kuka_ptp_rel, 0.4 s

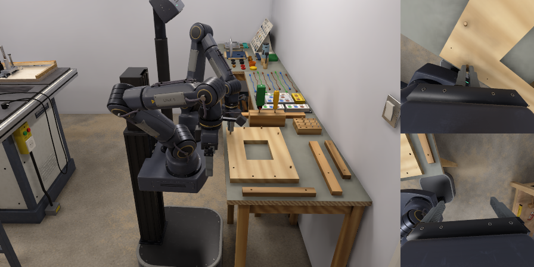R joints -30 -28 -41 90 -39 104 -20, 205 -484 272, 0 0 -100, 0 -100 0, 110. L joints -33 10 -3 135 -23 48 82, 265 117 56, 0 1 -100, 56 -83 -1, 6. Torso joints 454. Base. Camera 260 -1264 810, -9 86 -49, 100 10 -2

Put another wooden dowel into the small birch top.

L: PTP_REL {A1 0.38, A2 1.53, A3 -0.45, A4 0.70, A5 -0.91, A6 -2.27, A7 0.50}
L: GRIP(0.0)
